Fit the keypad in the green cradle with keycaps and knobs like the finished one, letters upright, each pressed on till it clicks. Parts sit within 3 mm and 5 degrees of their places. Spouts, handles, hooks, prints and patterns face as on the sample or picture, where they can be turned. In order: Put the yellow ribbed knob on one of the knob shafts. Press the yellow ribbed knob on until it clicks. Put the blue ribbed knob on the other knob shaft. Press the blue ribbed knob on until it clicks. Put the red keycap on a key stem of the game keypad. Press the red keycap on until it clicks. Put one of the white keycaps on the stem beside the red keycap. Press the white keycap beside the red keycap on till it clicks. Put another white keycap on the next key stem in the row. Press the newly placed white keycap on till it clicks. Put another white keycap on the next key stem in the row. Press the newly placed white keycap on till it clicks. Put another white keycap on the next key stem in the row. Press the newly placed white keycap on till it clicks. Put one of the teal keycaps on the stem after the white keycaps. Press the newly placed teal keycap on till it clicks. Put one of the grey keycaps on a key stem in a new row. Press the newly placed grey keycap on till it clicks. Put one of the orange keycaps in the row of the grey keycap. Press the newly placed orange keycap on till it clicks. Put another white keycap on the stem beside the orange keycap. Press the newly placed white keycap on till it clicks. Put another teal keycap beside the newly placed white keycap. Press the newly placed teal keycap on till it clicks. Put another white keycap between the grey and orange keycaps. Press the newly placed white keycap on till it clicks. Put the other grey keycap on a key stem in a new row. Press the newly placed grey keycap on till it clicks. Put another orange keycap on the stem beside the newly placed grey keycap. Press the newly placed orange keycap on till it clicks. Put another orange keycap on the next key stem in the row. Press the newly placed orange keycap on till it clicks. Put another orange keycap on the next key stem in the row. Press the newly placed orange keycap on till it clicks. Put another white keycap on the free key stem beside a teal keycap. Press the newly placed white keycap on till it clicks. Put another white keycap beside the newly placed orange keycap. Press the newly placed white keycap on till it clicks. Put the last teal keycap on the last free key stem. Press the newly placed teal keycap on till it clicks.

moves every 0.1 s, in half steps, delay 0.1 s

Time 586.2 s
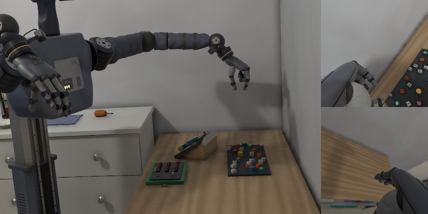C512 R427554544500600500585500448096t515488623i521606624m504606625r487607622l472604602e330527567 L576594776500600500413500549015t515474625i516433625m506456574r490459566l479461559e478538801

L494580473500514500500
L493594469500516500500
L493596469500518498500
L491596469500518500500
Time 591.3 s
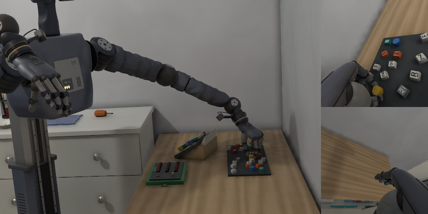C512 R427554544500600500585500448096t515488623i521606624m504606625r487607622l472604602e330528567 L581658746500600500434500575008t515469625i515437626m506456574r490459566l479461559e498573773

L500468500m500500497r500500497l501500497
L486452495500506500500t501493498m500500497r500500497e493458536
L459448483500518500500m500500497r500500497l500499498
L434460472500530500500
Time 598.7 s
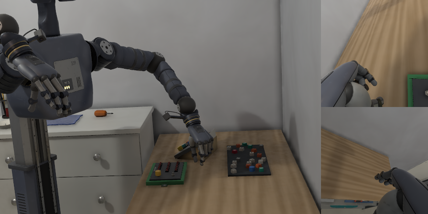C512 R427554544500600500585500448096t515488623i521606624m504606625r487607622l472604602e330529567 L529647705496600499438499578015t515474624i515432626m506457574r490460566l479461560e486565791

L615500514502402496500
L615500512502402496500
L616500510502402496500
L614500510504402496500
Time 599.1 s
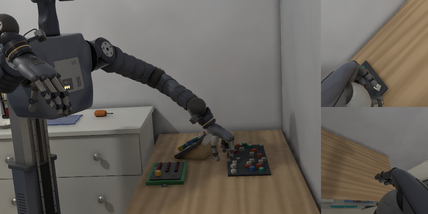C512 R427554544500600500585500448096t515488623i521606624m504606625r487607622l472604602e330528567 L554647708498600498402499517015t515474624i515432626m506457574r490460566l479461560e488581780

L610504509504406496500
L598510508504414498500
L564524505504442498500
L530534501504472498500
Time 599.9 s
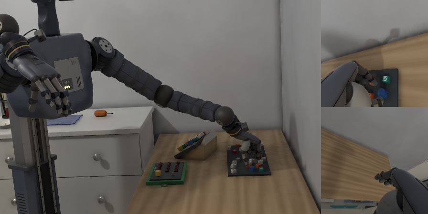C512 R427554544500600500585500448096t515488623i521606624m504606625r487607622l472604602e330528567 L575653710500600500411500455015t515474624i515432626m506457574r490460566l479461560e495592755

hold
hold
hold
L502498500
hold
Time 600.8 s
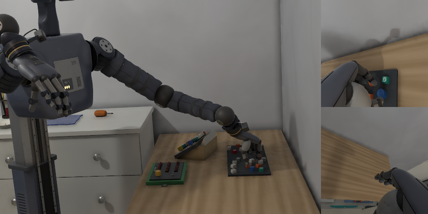C512 R427554544500600500585500448096t515488623i521606624m504606625r487607622l472604602e330528567 L575653710500600500410500455015t515474624i515432626m506457574r490460566l479461560e495592755

L498516500
L498524500
L498524500
L500516502
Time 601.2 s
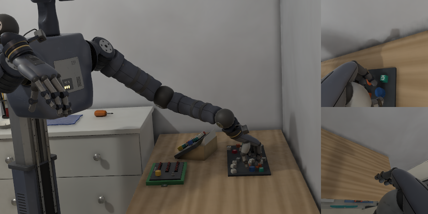C512 R427554544500600500585500448096t515488623i521606624m504606625r487607622l472604602e330528567 L575657710500600500410500455015t515474624i515432626m506457574r490460566l479461560e494593754

L500506502
L500502500
hold
Li500502500
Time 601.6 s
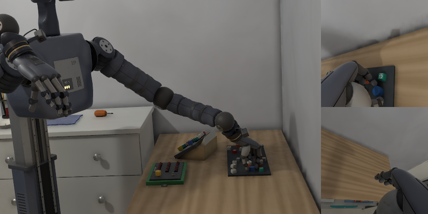C512 R427554544500600500585500448096t515488623i521606624m504606625r487607622l472604602e330528567 L575658710500600500411500455015t515474624i515432626m506457574r490460566l479461560e494594753

Lt500496501i500506500
hold
Lt500495500i500506500
Lt500494500i501506500
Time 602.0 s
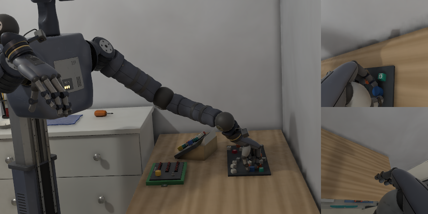C512 R427554544500600500585500448096t515488623i521606624m504606625r487607622l472604602e330528567 L575658710500600500410500455010t515471625i515437626m506457574r490460566l479461560e494594753

Lt501496499i501504499
Lt501493498i501507498m500500498r500500497l500500497
L500488500m500500497
L498468500t500491498i501508498m500500497r500500497
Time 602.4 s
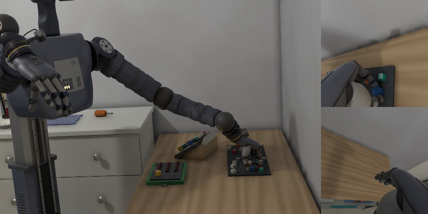C512 R427554544500600500585500448096t515488623i521606624m504606625r487607622l472604602e330528567 L575658710500600500410500455008t515470625i515438626m506457573r490460564l479461558e494594753

L484452499500504500500m500500497r500500497l501499498
L460446499500508500500
L432460496500514500500i501509498m500500497r499500497l500499498
L412482493500520500500e475490562
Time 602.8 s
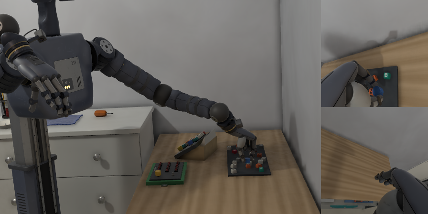C512 R427554544500600500585500448096t515488623i521606624m504606625r487607622l472604602e330528567 L567647709501600500408501461008t515470625i515438626m506456569r490460561l479460555e492591762

L401498490500522502500e471490560
L394502491500522502500m500499498r500499499l500500499e469490556
L394502491500522502500e472488552
L396502491500522502500e474486544
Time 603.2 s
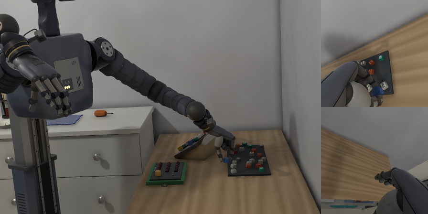C512 R427554544500600500585500448096t515488623i521606624m504606625r487607622l472604602e330528567 L545647707501600500403501477008t515470625i515438626m507455567r490459559l478459554e486589775

L396502491500522502500
L396502491500522502500
L397500489500522500500
L397500489500522500500
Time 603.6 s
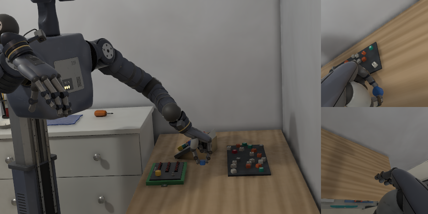C512 R427554544500600500585500448096t515488623i521606624m504606625r487607622l472604602e330528567 L522647705501600500400501493008t515470625i515438626m507455566r490459559l478459554e480587783

L399502489500522502500
L400502492500522502500
L422508493500518500500e485500511
L452520496500510500500
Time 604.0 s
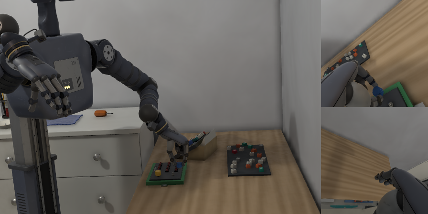C512 R427554544500600500585500448096t515488623i521606624m504606625r487607622l472604602e330528567 L501647704501600500400501509008t515470625i515438626m507455566r490459559l478459554e476587786

L478520498500504502500
L492512499500502502500
hold
hold
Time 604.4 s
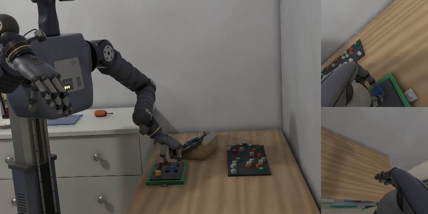C512 R427554544500600500585500448096t515488623i521606624m504606625r487607622l472604602e330528567 L498650703500600500401500511008t515470625i515438626m507455566r490459559l478459554e475588786

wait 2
L502506500
L504512500
L502514500
L500512500
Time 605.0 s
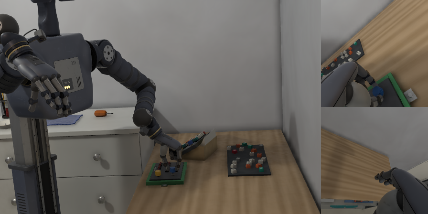C512 R427554544500600500585500448096t515488623i521606624m504606625r487607622l472604602e330528567 L499652703500600500401500511008t515470625i515438626m507455566r490459559l478459554e474588786

L500512500
L500510500
hold
hold
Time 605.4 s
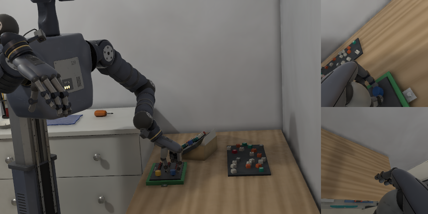C512 R427554544500600500585500448096t515488623i521606624m504606625r487607622l472604602e330528567 L499654703500600500401500511008t515470625i515439626m507455566r490459559l478459554e474589786

Lt501494499i501506498
Lt500498500i500502500
Lt500501500i500499500
Lt500502500i500498500
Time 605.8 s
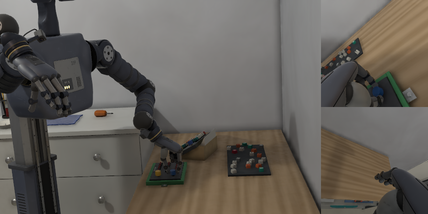C512 R427554544500600500585500448096t515488623i521606624m504606625r487607622l472604602e330528567 L499654703500600500401500511010t514472625i515438627m507455566r490459559l478459554e474589786

Lt500503500i500497500
Lt500504500i499496500
Lt500508499i499490499m500500502r500500502l500501502
L500496500t501504499i500492499m500499503r500501504l501502503
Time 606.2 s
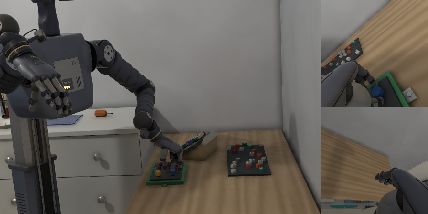C512 R427554544500600500585500448096t515488623i521606624m504606625r487607622l472604602e330528567 L499654703500600500401500511018t514477625i515433626m507455567r490459560l478460554e474589786

L500486500i500495499m500501506r500501504
L504476500i500499500r500500504l501501502
L516476499496500502500m500501504r500500502l500500502
L528484500494500505500r500500502
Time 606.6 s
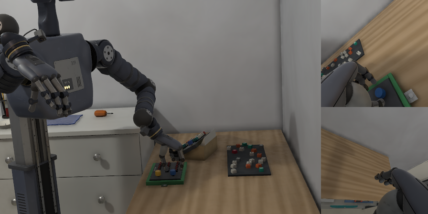C512 R427554544500600500585500448096t515488623i521606624m504606625r487607622l472604602e330528567 L500650703500600499401500511022t515478624i515427626m507457573r490460564l479462558e475587787

L532494501494500505500i500501500l500500501
L530504501496500504500r500500501l500500501
L518512502
L504516502498500502500
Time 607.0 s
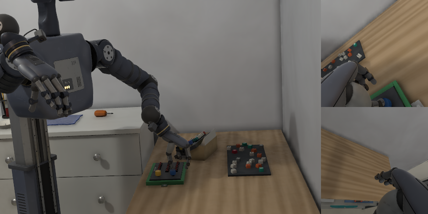C512 R427554544500600500585500448096t515488623i521606624m504606625r487607622l472604602e330528567 L506651703496600496401497511021t515478624i515428626m507456574r490460566l478461559e477584787

L498518502
L498526506
L498532506
L497538508
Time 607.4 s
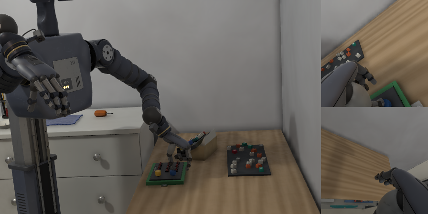C512 R426554544500600500585500448096t515488623i521606624m504606625r487607622l472604602e330528567 L506651703496600494401496511021t514478623i515428626m507456574r490460566l478461559e476584788

hold
Lt501500502
hold
Lt501501503
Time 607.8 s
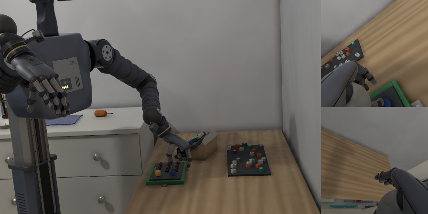C512 R426554544500600500585500448096t515488623i521606624m504606625r487607622l472604602e330528567 L506651703494600494401495511020t515477623i515428626m507456574r490460566l478461559e477583788

L499534508t501500502i500505500
L499518508t500498501i500506500
L503498510502500496500t500496500i500506500
L522482524502506494500t499496500
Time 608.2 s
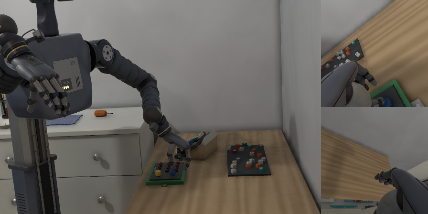C512 R427555544500600500585500448096t515488623i521606624m504606625r487607622l472604602e330528567 L506651704494600495401495511015t516475625i515433626m507456574r490460566l478461559e477583789

L545470540501516494500t500496499i501505499
L562478555500524496500t501494499i501506499m500500497r500500497l501499498
L575492565500526498500t500499500i500499500m500500501r500500501l501500500
L581498569502528498500r500500501
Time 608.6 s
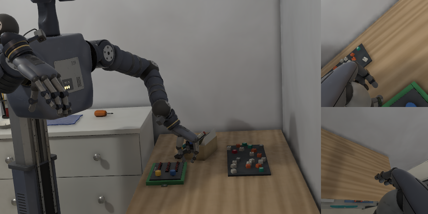C512 R427554544500600500585500448096t515488623i521606624m504606625r487607622l472604602e330528567 L518647715496600497404497526007t516470624i516438625m507456572r490460564l479461558e480565796

L582498571502530498500
L582500571500530498500
L579500569500528498500
L565498560500524498500
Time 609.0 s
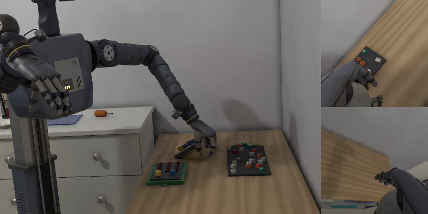C512 R427554544500600500585500448096t515488623i521606624m504606625r487607622l472604602e330528567 L536647731496600499412497547010t515471624i515435625m507456575r490460566l479461559e481552798

L554498551500520498500
L548500548500518498500
L542500546500518498500
L536502545500516498500
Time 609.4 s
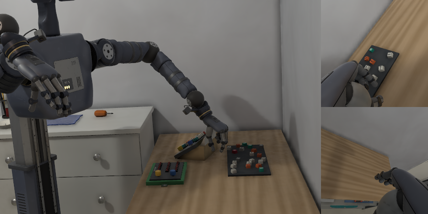C512 R427554544500600500585500448096t515488623i521606624m504606625r487607622l472604602e330528567 L547647741498600499419498559011t515471624i515435625m507456575r490460566l479461559e481550798

L534502545500516498500
L534500545500516500500
L538500551500518500500
L541500562500522498500
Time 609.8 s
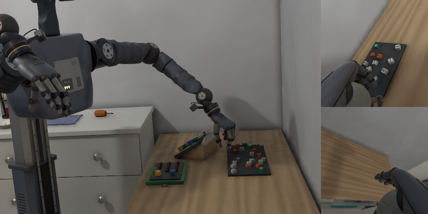C512 R427554544500600500585500448096t515488623i521606624m504606625r487607622l472604602e330528567 L555647752498600500427499568011t515471624i515435625m507456575r490460566l479461559e482553797

L544502570500524498500
L548508576500526498500
L542518568500524496500
L524532544500514498500
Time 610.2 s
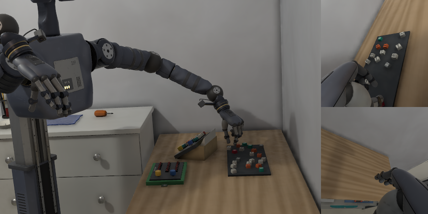C512 R427554544500600500585500448096t515488623i521606624m504606625r487607622l472604602e330528567 L565649767500600499440500580011t515471624i515435625m507456575r490460566l479461559e484564793

L510536519502506500500
L503520506
L500504502
hold
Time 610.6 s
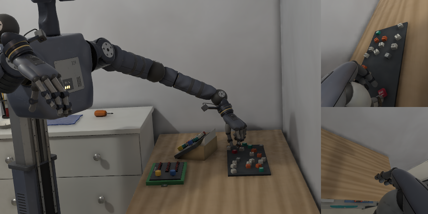C512 R427554544500600500585500448096t515488623i521606624m504606625r487607622l472604602e330528567 L567653770500600500442500582011t515471624i515435625m507456575r490460566l479461559e485570789

hold
hold
L500512500
L500522500
L500524500
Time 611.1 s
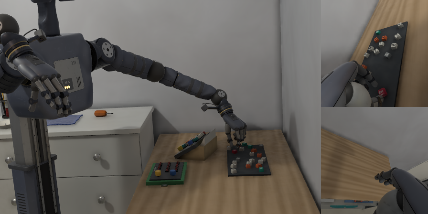C512 R427554544500600500585500448096t515488623i521606624m504606625r487607622l472604602e330528567 L567655770500600500442500582011t515471624i515435625m507456575r490460566l479461559e486572788

L500520500
L500512500
L500504500
hold
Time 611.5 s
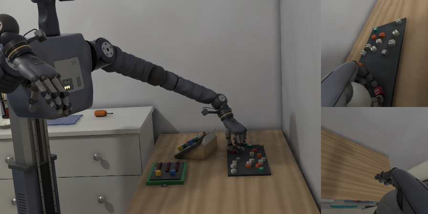C512 R427554544500600500585500448096t515488623i521606624m504606625r487607622l472604602e330528567 L567658770500600500442500582011t515471624i515435625m507456575r490460566l479461559e486574786

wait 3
L500500502
hold
L500500502
hold
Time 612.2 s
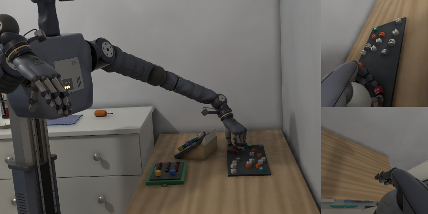C512 R427554544500600500585500448096t515488623i521606624m504606625r487607622l472604602e330528567 L567658770500600500442500582011t515471624i515435625m507456575r490460566l479461559e486574786

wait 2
Lt500495500i500505500
hold
Li500505500
Lt499500500i500502500
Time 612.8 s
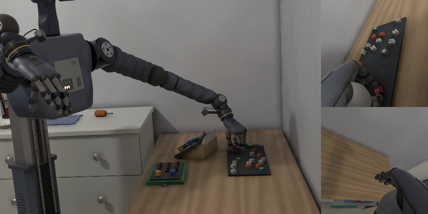C512 R427554544500600500585500448096t515488623i521606624m504606625r487607622l472604602e330528567 L567658770500600500442500582006t515468624i515438626m507456575r490460566l479461559e486574786

Lt500497499i501504499m500500498r500500499l500499499
Lm500500497r500500498l500499498
L498488500t501495499i501505499m500500497r500500497
L498468500i500504499m500500497l500500498
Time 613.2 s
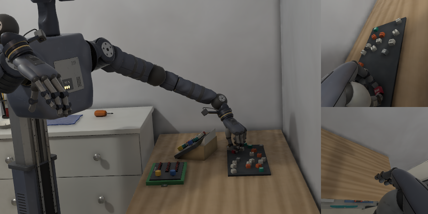C512 R427554544500600500585500448096t515488623i521606624m504606625r487607622l472604602e330528567 L567658770500600500442500582005t515468624i516439626m507456573r490460565l479461558e486574786

L493452489500496498500r500499498
L481446466500488500500
L463458441500480500500
L450480422500474500500
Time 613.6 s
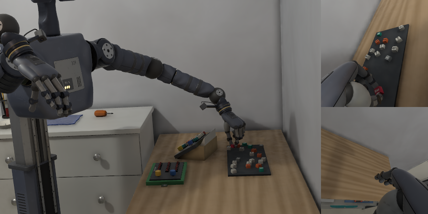C512 R427554544500600500585500448096t515488623i521606624m504606625r487607622l472604602e330528567 L564648765500600501437500578005t515467624i515439626m507456570r490459562l479461556e482560796

L450496422498474500500
L461500437498480500500
L472500449498484502500
L474500456498484502500
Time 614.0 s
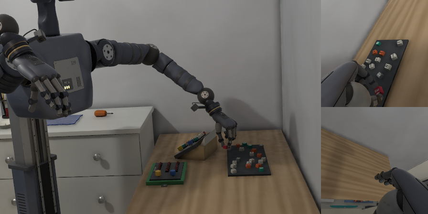C512 R427554544500600500585500448096t515488623i521606624m504606625r487607622l472604602e330528567 L554647751500600501425500566005t515467624i515439626m507456570r490459562l479461556e481551798

L471500459498484500500
L469498461500484500500
L465500465500484502500
L464500469500484500500
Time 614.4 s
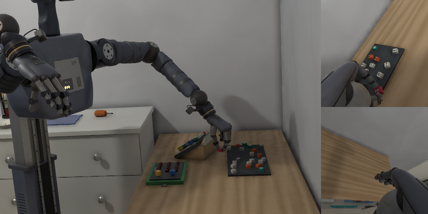C512 R427554544500600500585500448096t515488623i521606624m504606625r487607622l472604602e330528567 L547647742500600500418500557005t515467624i515439626m507456570r490459562l479461556e481550798

L464500471500482500500
L454500472500478500500
L430500476500472500500
L413498485500468500500
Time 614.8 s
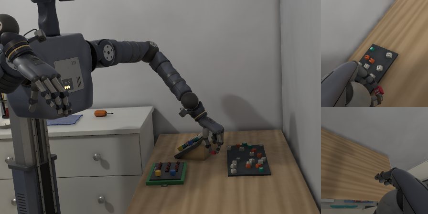C512 R427554544500600500585500448096t515488623i521606624m504606625r487607622l472604602e330528567 L538647736499600500410499545005t515467624i515439626m507456570r490459562l479461556e480548799

L402498500500468500500
L397500511500468500500
L396500519498468500500
L408504520498470500500
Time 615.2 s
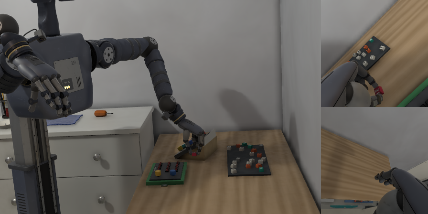C512 R427554544500600500585500448096t515488623i521606624m504606625r487607622l472604602e330528567 L516647736500600500402500522005t515467624i515439626m507456570r490459562l479461556e480543800

L439518515500480500500
L467526507500490500500
L488518503
hold
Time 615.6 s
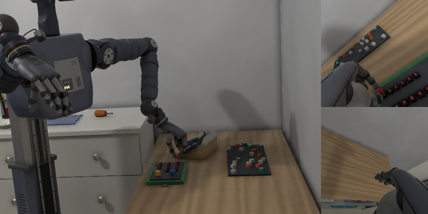C512 R427554544500600500585500448096t515488623i521606624m504606625r487607622l472604602e330528567 L504650739500600499400501509005t515467624i515439626m507456570r490459562l479461556e479547800

hold
L500500500
L500502500
L500508502
L502512502500502500500
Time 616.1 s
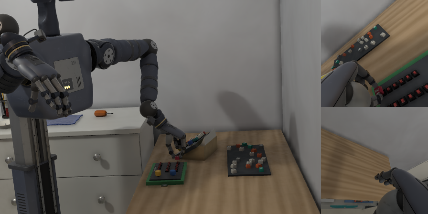C512 R427554544500600500585500448096t515488623i521606624m504606625r487607622l472604602e330528567 L504651739500600500400500509005t515467624i515439626m507456570r490459562l479461556e479548800

L502512500
L500512500
L498510500
L498508500
